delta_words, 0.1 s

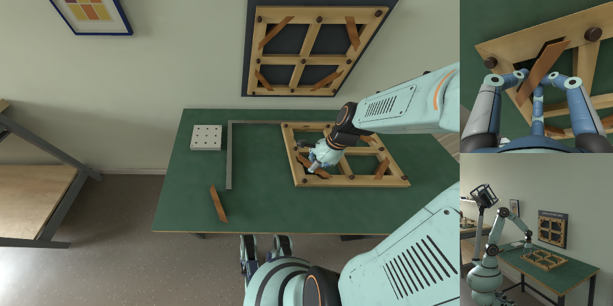R 327 523 289, 2 100 2, 71 -3 70, 15, tips 0 -21 147, 8 9 143, -9 9 143. Base. Camera 560, 0 83 55, 100 0 0

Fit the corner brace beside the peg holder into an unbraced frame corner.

R down 10 tipaway 0 close 15t500512495i497494497m503494497
